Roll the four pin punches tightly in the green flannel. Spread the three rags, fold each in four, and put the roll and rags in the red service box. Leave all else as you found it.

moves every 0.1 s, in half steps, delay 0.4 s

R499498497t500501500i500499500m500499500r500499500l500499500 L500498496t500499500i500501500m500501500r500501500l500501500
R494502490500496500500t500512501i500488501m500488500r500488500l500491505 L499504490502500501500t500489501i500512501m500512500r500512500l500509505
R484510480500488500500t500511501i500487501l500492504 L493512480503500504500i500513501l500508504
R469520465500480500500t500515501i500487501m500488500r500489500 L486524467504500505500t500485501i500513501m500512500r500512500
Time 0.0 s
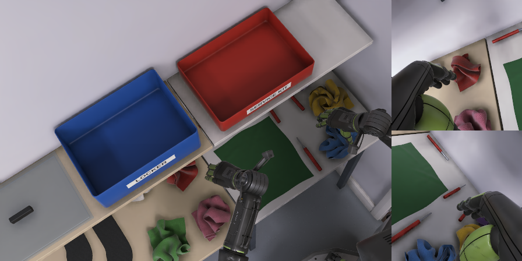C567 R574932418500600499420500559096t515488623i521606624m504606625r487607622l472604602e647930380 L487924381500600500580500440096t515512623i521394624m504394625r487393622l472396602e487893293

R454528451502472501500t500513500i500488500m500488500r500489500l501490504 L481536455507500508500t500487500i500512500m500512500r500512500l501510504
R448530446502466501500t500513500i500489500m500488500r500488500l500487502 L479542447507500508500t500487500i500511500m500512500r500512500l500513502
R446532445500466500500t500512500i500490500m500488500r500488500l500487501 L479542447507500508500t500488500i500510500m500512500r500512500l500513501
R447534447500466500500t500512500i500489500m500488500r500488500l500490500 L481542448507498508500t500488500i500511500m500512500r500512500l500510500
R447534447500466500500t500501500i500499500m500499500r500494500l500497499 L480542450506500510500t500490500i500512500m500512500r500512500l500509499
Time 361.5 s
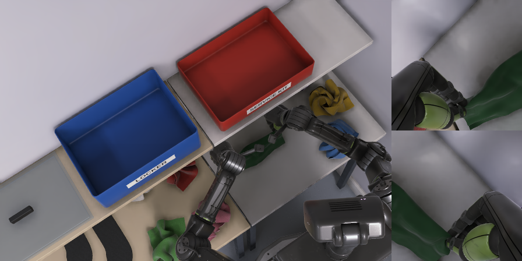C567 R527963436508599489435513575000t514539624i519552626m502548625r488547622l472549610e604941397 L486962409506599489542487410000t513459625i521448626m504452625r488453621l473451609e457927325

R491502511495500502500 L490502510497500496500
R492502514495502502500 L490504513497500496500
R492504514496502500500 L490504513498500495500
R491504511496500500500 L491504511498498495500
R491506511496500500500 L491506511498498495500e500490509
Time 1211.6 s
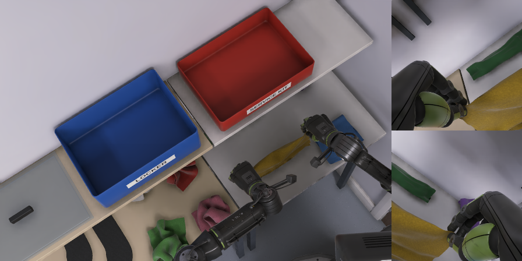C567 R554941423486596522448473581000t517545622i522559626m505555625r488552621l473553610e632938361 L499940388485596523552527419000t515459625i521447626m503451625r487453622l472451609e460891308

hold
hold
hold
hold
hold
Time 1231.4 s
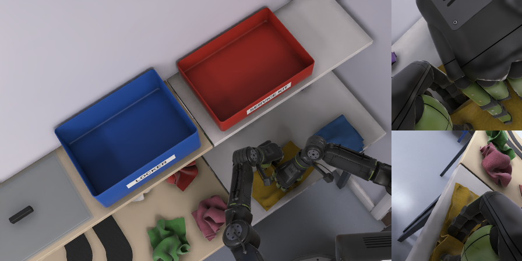C567 R536978387500600500415500447024t515515624i521557625m504551625r487548622l472590609e623932373 L524977410500600500416500446027t515485624i521442625m504444625r487453622l472451609e495907329

R504502497t500510499i499497498m500499499 Li500504500m500504500
R502502497t502524496i499491496m500495497l500499500 L496502495i500504499
R501504498t503535491i498486493m501492496 Lt500486499i500502499m500501500
Rt504535489i498486493m501492496l500498501 Lt502472495i499508496m500503498
Rt503530489i498487493l500498501 L498502495t503462490i498513494m500506497
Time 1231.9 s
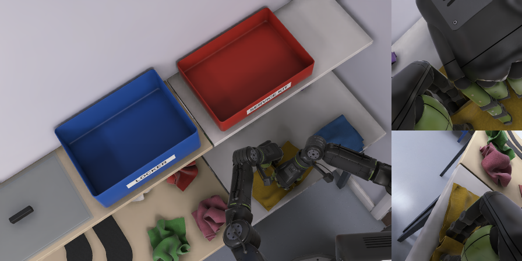C567 R536978388500600500415500447020t515514624i521551626m504547625r487547622l472590609e623932373 L524977410500600500416500446021t515485624i521449625m504451625r487453622l472451609e495907329

Lt503466488i498515493m501508496
Rt503530488i497485492l501499500 L499502497t503471488i498516492m501508496
Rl501501500 Lt503470488i497517492
Rt503530488
hold
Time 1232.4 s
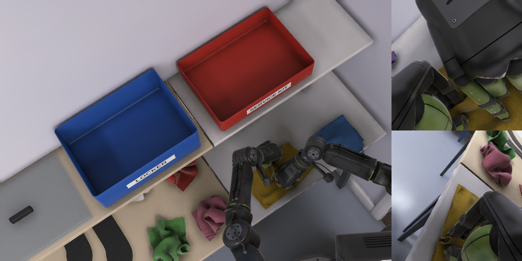C567 R536978388500600500415500447000t516529623i521544623m505545624r487547622l472589609e623932373 L523978410500600500416500446000t516469623i521454624m504454624r487453622l472451609e495907329

Lt503469487
Rt503530488
Li498517491
Rl500499500
hold
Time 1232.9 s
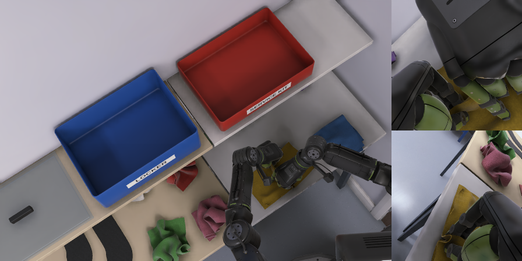C567 R537978388500600500415500447000t516530623i521546624m505545625r487547622l473589609e623932373 L524978410500600500416500446000t515468623i521454624m505454625r487453622l472451609e495907329

hold
Rl500499500
hold
R500502496
Rl500499500
R502504497
hold
hold
Rl500499500
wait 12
R500502496
R500500496
R502496497
R502494497500498500500
L500502496
hold
hold
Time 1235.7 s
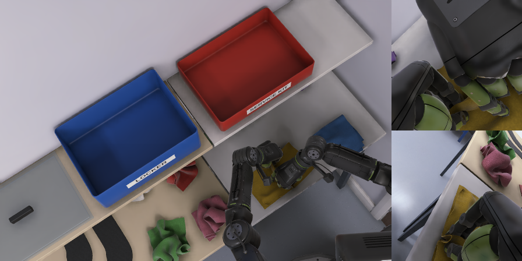C567 R537978388500600500415500447000t516531623i521546624m505545625r487547622l473584610e623932373 L524978410500600500416500446000t516468623i521454624m505454625r487453622l472451609e495907329

Rt503526490i498487493m500495496r500502500l500498500
Rt501514496i499501499m499507499r499511501l500494500
Rt500498500i500516502m500518500r499520500l499493500
Rt500491502i500520502m500521501r499520500l500491500
Rt500488502i500522500m501519501
Ri500513499m500510500r501505499
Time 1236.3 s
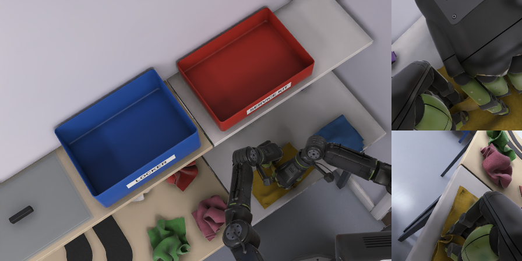C567 R537978387500600500416500446000t515532623i521546624m504546625r487548622l473583610e623932373 L524978410500600500416500446000t516468623i521454624m505454625r487453622l472451609e495907329

Rt500497500i500505499m500503500r501503499
hold
R500496500t500501500i500499500
hold
R500496500
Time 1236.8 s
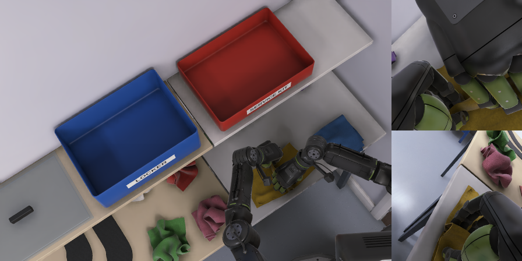C567 R537978387500600500416500446033t515523624i521571625m504571625r487569622l472573610e623932373 L524978410500600500416500446000t516468623i521454624m505454625r487453622l472451609e495907329

R503496499
R503496499
R501496498500502500500
R501496498
hold
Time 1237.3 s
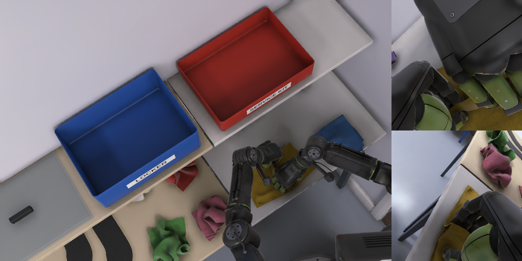C567 R537977388500600500416500446031t515524624i521570625m504570625r487571621l472573610e623931374 L524978410500600500416500446000t516468623i521454624m505454625r487453622l472451609e495907329

R500498500
hold
hold
hold
R499500497
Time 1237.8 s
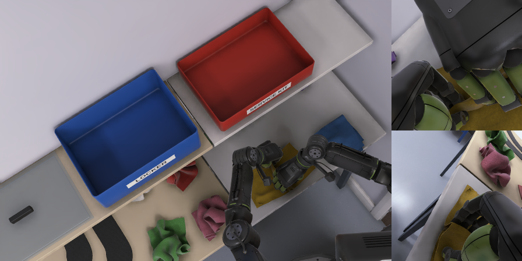C567 R538977388500600500415500447031t515524624i521570625m504570625r487571621l472573610e624931374 L524978410500600500416500446000t516468623i521454624m505454625r487453622l472451609e495907329

R499502497
R499502497
R499502497
R501504498
R501504498
R499504497
R499504497
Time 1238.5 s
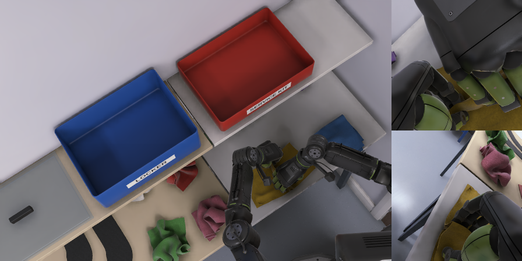C567 R537978388500600500415500447031t515524624i521570625m504570625r487571621l472573610e624931373 L524978410500600500416500446000t516468623i521454624m505454625r487453622l472451609e495907329

Ri500499501
hold
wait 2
Rt500504500i500493500m500495500r500496500l500496500
hold
Rt500505500i500493499m500495500r500496500l500496500
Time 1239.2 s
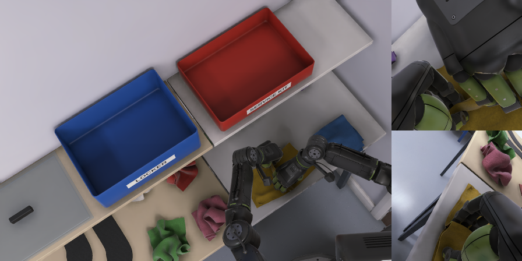C567 R537978388500600500415500447031t515524624i521570625m504570625r487571621l472573610e624932373 L524978410500600500416500446000t516468623i521454624m505454625r487453622l472451609e495907329

Rt500504500i500493499m500495500r500496500l500495500
R501502498t500504500i500494500m500495500r500496500l500494500
R501502498t500504500m500495500r500496500l500494500
Rt500504500i500495500m500495500r500496500l500494499
Rt500505500i500494500m500495500r500496500l500494500
R501504498t500505500i500494500m500495500r500496500l500494500
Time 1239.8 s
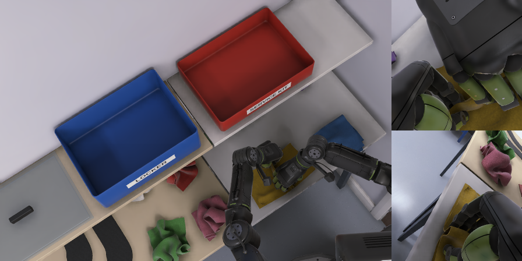C567 R537978388500600500415500447019t515528624i521561625m504563625r487565621l472567610e624932373 L524978410500600500416500446000t516468623i521454624m505454625r487453622l472451609e495907329

Rt500505500i500494500m500495500r500496500l500495500
Rt500506500i500493499m500495500r500496500l501494500
Rt500507499m500494499r500496500l501494500
R502504497t500502499m500494499r500495500l501494500
Rt500505499i500497499m500498499r500493500
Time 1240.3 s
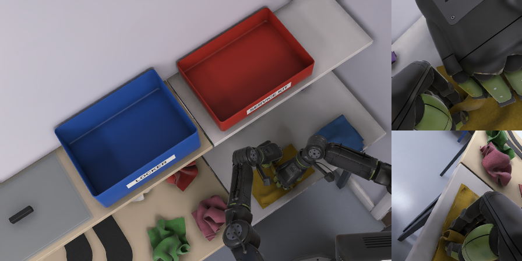C567 R537978388500600500415500447006t515533625i521553626m504555626r487559621l472558610e624932373 L524978410500600500416500446000t516468623i521454624m505454625r487453622l472451609e495907329

R501502498t501518495i499491497m501497498r500492500
R503502499t503530488i498485493m501494496
Rt504539482i497480491m501491495
R502504497
Rt504538482i495481491
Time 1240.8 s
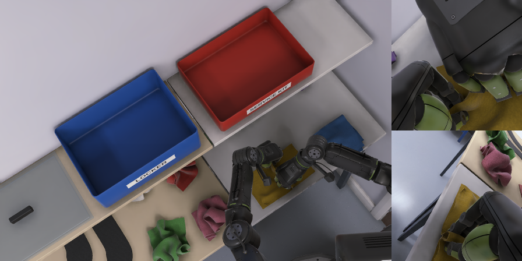C567 R537978388500600500415500447003t515533625i521550626m504551626r487552622l473550610e624932373 L524978410500600500416500446000t516468623i521454624m505454625r487453622l472451609e495907329

hold
Ri496480490
Ri497479490
hold
hold
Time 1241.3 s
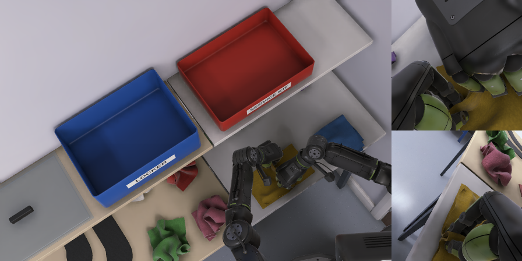C567 R537978388500600500415500447001t515535625i522551626m504551625r487548622l473550610e624932373 L524978410500600500416500446000t516468623i521453624m505454625r487453622l472451609e495907329

hold
R501504498
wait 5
R501502498
hold
hold
Rt504533485i498480491m500492496r501500500l499500500
R500502496t503520492i499492496m500499498r500505500l499505500
R500500496501500498500t501504498i500504499m500507500r500511501l499510500
R498498495t501497500i500511501m500509500r500509500l500512500
Ri500509499m500508500r500508499
R497498496t501495500i500507499
Rt500498500i500505499m500501500
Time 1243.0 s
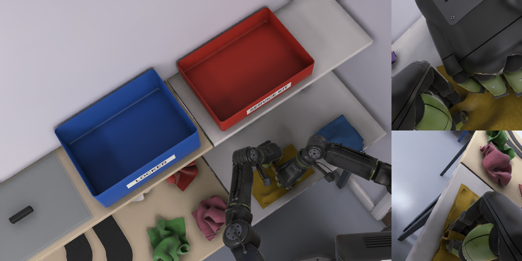C567 R537978388500600500415500447001t514536625i521552626m504553625r487551622l472552610e624932373 L524978410500600500416500446000t516468623i521453624m505454625r487453622l472451609e495907329

Ri500501500
Rt500501500i500502500r500497500l500497500
Rt500507499i500498500
Rt501509497i500497499m500499499
R499496497t500502499i500501500m500503500r500504501l499504500
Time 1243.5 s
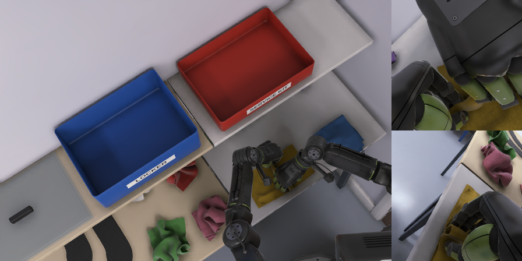C567 R537978388500600500416500446014t515533624i521562625m504561625r487561621l473563610e623932373 L524978410500600500416500446000t516468623i521453624m505454625r487453622l472451609e495907329

R499494497t500488501i500509501m500510500r500511501l500509500
R499492497500498500500t499479502i500514501m500515501r501513500l500514500
R498490499t499481501i500512500m500512500r501510500l501512500
R497490498i500507500m500507500r500510500l500510499
R497490496t500495500
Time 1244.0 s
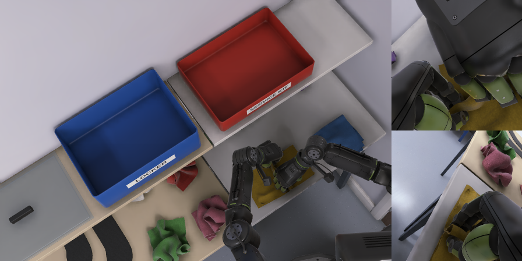C567 R537978388500600500416500446006t516540622i521561624m504561625r487558621l473560610e623932373 L524978410500600500416500446000t516468623i521454624m505454625r487453622l472451609e495907329

R497490496
R497490496
R497490496
hold
R498496499
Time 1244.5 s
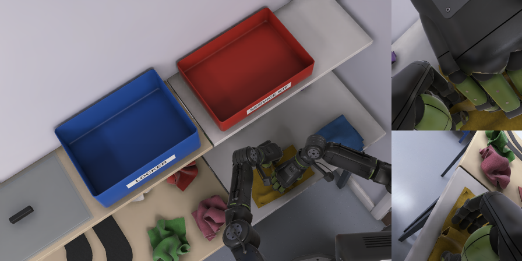C567 R537976387500600500416500446043t515518624i521576625m504576625r487576622l473578609e623931374 L524978410500600500416500446000t516468623i521453624m505454625r487453622l472451609e495907329

hold
hold
hold
R497500496t500498500i500502500m500502500r500502500l500503500
R494502494
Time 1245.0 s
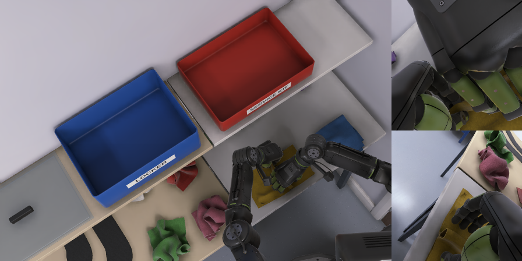C567 R536974387500600500416500446044t515517624i521576625m504576625r487577622l473578609e623931374 L524978410500600500416500446000t516468623i521453624m505454625r487453622l472451609e495907329

R492506493499500502500
R491508495
R493508496500502500500
R496506495
R497504496
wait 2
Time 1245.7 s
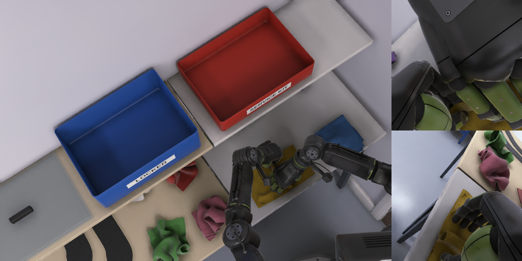C567 R535976387500600499416499446048t515515624i521578625m504578625r487579622l473581609e622931374 L524978410500600500416500446000t516468623i521453624m505454625r487453622l472451609e495907329

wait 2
R501500498
R501504498
hold
R499504497
R499504497
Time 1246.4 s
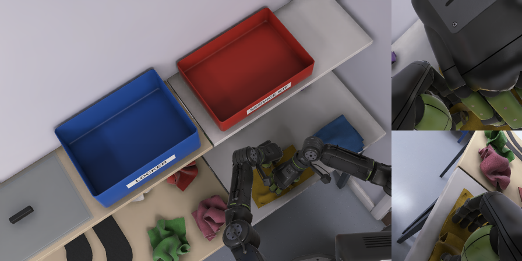C567 R534977386500600500416500446048t515515624i521578625m504578625r487579622l473581609e621932373 L524978410500600500416500446000t516468623i521453624m505454625r487453622l472451609e495907329

R499504497
hold
R501504498
hold
hold
Rt501501500
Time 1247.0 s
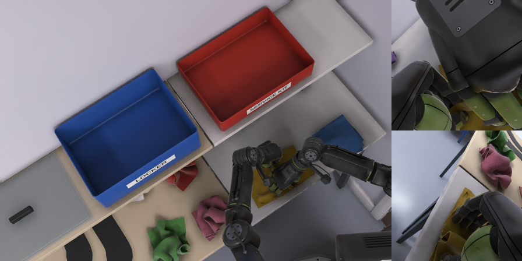C567 R534978386499600500416499446048t515515624i521578625m504578625r487579622l473581609e621932373 L524978410500600500416500446000t516468623i521453624m505454625r487453622l472451609e495907329

Ri500501500
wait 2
Rt500505500i500496500m500495500r500495500l500493500
hold
Ri500496500m500495500r500494500
Rt500504500i500495500m500495500r500494500l500494500
Rt500504500m500495500r500494500l500494500
Rt500504500i500496500m500495500r500494500l500494500
Rt500504500i500496500m500495500r500494500l500495500
Rt500505500i500496500m500495500r500494500l500495500
R501502498t500505500i500496500m500495500r500494500l500496500
